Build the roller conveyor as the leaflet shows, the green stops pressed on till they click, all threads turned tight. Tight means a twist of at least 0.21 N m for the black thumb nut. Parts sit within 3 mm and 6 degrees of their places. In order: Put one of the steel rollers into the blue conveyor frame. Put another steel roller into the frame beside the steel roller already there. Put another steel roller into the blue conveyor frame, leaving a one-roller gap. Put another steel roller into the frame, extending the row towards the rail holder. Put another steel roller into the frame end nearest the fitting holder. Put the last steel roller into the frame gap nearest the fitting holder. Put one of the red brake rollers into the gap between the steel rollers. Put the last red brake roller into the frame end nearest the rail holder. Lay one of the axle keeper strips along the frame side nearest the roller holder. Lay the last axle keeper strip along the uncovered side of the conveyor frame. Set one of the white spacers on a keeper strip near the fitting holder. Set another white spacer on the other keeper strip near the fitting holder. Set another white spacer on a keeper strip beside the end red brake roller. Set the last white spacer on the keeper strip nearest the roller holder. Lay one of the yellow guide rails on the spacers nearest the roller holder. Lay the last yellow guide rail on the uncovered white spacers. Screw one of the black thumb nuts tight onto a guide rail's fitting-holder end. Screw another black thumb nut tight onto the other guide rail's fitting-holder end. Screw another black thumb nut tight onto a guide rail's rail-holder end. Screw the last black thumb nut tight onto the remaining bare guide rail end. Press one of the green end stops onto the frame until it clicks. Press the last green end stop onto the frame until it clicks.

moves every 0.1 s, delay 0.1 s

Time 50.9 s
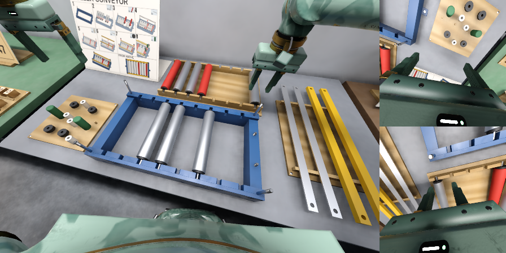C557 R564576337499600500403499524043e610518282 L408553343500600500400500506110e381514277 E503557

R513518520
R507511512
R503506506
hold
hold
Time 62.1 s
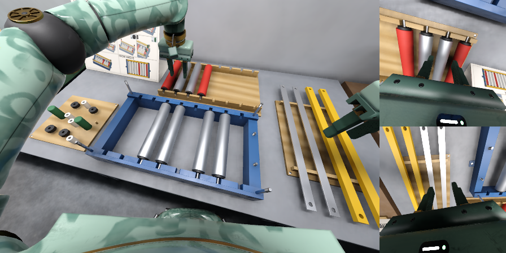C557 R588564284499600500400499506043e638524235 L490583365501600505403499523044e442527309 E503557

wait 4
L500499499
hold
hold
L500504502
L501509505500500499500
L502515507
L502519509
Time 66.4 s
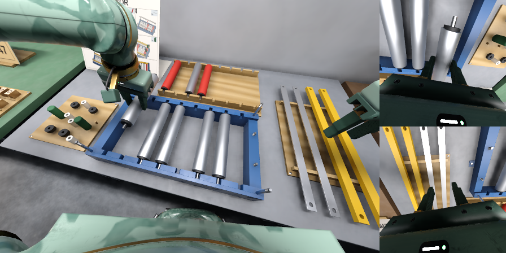C557 R588564284499600499400499506043e638524235 L458576316486599510404484523037e397511291 E503557

L470508471500500504500
L480511481
L491511491
L497508496
hold
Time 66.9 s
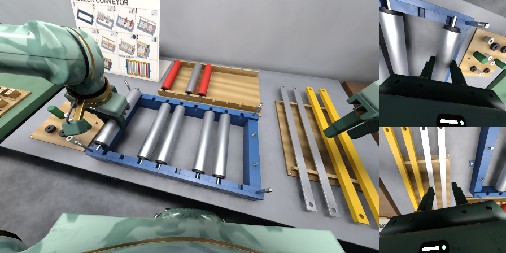C557 R588564284499600500400499506043e638524235 L445581304482598510405480523037e386514283 E503557

hold
hold
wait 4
L501501500500500501500
L501503501499500502500
L501503501499500501500
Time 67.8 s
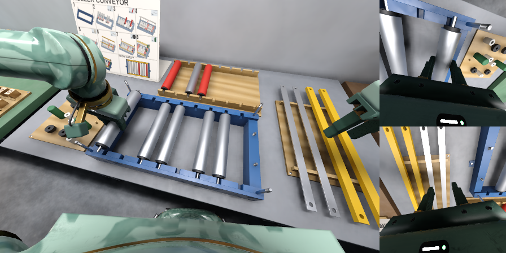C557 R588564284500600500400500506043e638524235 L445582303481598509405479523037e386514283 E503557

L501503501
L500503501
L500504500
L500504500
L500503499501500500500
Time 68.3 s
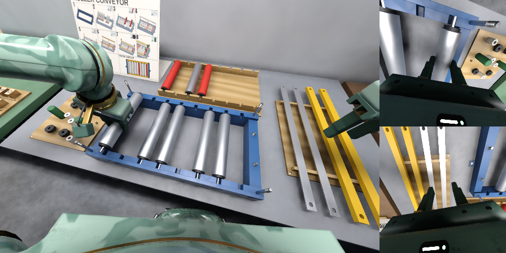C557 R588564284499600500400500506043e638524235 L445585304480598508405479523037e387516285 E503557

L500503499
L500504500502500500500
L500504500
L500503499501500499500
L501503499
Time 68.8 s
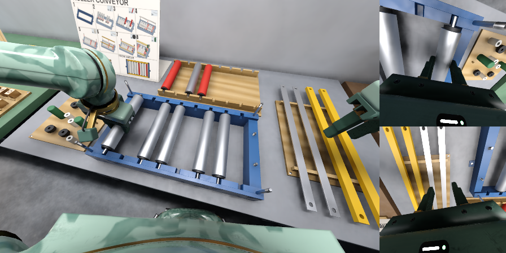C557 R588564284499600500400500506043e638524235 L445588304480598509405478523037e387518285 E503557

L500504500501500500500
L500504500501500500500
L501505499501500500510
L501502499501500499505
hold
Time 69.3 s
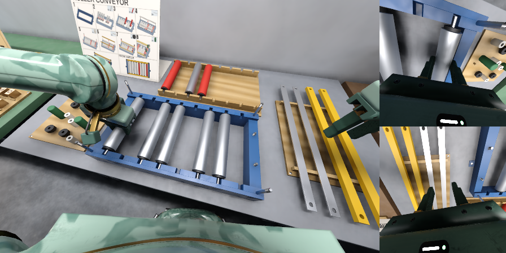C557 R588564284500600500400500506043e638524235 L445590304480598510405478523045e387519286 E503557

hold
hold
L500500499
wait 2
L501493499
L503485499
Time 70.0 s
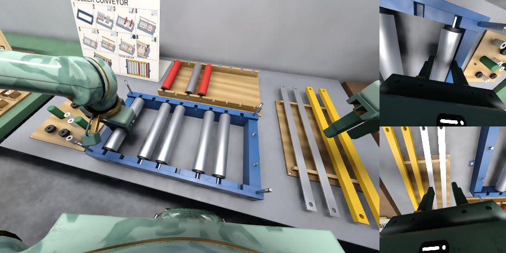C557 R588564284499600500400500506043e638524235 L446589304481598511405479523042e387519285 E503557

L507473500
L512465504
L525473518500500498500
L538486533500500496500e530494524
L544497542500500495500e534505528
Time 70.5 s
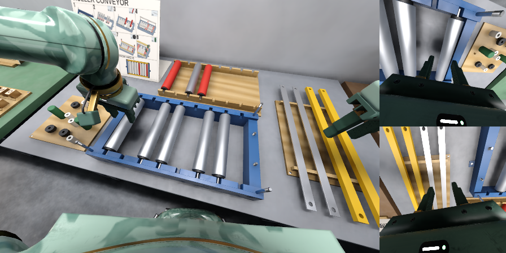C557 R588564284500600500400500506043e638524235 L457576312484598511404482523042e395510290 E503557

L545502544501500495500
L544503544502500494500
L544503544502500494500
L545503544502500494500
L545503545502501494500
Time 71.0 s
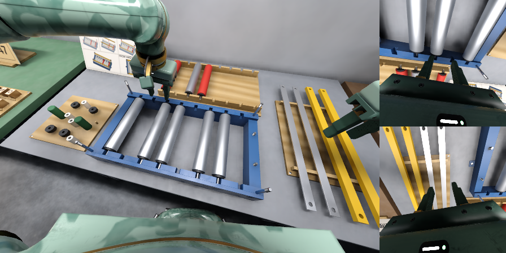C557 R588564284500600500400500506043e638524235 L481578336493599512403491522042e417516303 E503557

L544504545502501494500
L542505544502500494500
L536509541502500495500
L526513536502501496500
L515512526
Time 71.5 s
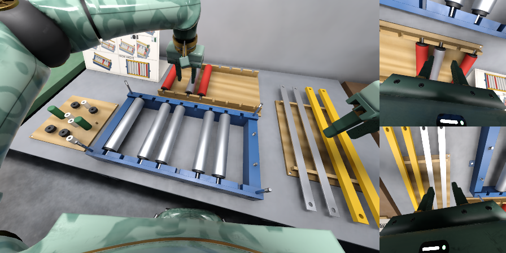C557 R588564284500600500400500506043e638524235 L501581358502599512403499523042e441525308 E503557

L506510516
L502506507
L500502502
hold
hold
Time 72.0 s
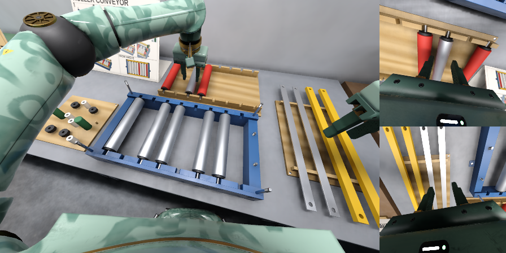C557 R588564284499600500400500506043e638524235 L503584362503599513403500524042e446528309 E503557

hold
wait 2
L501504503
L502509506500499500500
L503515508
L503519510
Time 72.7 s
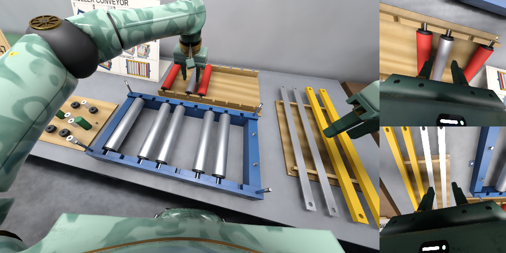C557 R588564284499600500400500506043e638524235 L504586364503599513403500523042e447529309 E503557

L503519510
L503517509
L502514507
L501511505
hold
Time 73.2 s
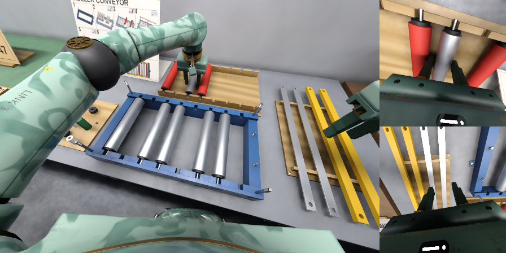C557 R588564284500600500400500506043e638524235 L505597369503599513403500523042e456537307 E503557

L500501501
hold
L500499499500500500460
L500499499500500500460
L500499499500500500490
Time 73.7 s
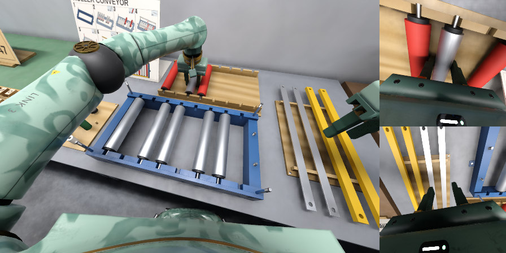C557 R588564284499600500400500506043e638524235 L505598369503599513403500523037e456537307 E503557

L500499499500500500490
L500499499500500500490
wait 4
L500494500
L500489500
L500481500
L500474499
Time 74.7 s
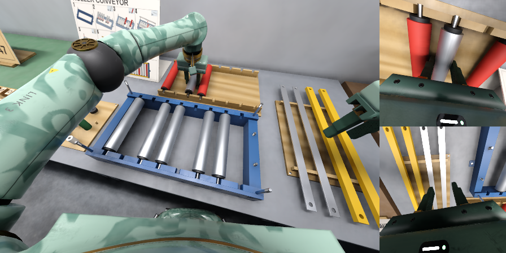C557 R588564284499600499400499506043e638524235 L505595369503599513403500523037e456536307 E503557

L498465498
L496460494
L488467481
L479480468e448480502
L472490459e441482498
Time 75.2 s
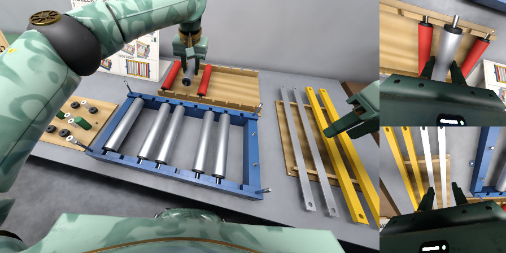C557 R588564284499600499400499506043e638524235 L502579364503599514403499523037e449527308 E503557

L470497456
L471499455
L472499456
L472499456
L472500456
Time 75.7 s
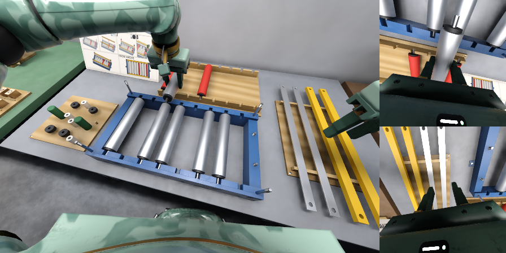C557 R588564284499600499400499506043e638524235 L485577339503599514403500523037e416520304 E503557

L471500455
L472499456
L472499457
L472500456
L472500456
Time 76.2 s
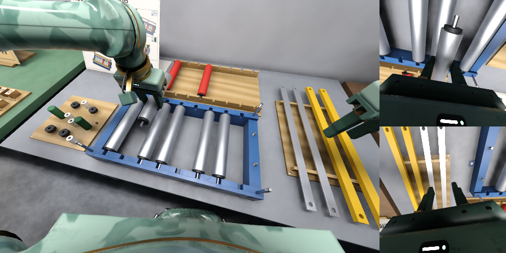C557 R588564284499600499400499506043e638524235 L470577316503599514403500523037e397517293 E503557

L474500458
L478505464
L483510472
L490512484500500499500
L496510493
